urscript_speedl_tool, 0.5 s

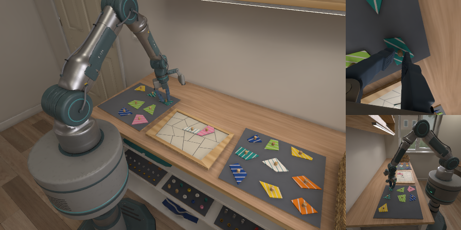R -39 703 1053, 16 99 3, 97 -17 18, 22. Base. Camera 1580, 0 62 78, 100 1 0

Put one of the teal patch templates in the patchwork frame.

speedl(in_tool([0.007, -0.003, 0.018, 0.00, 0.00, 0.00]), a=5)
rq_move(194)
set_base([0.000, 0.000, 0.000])
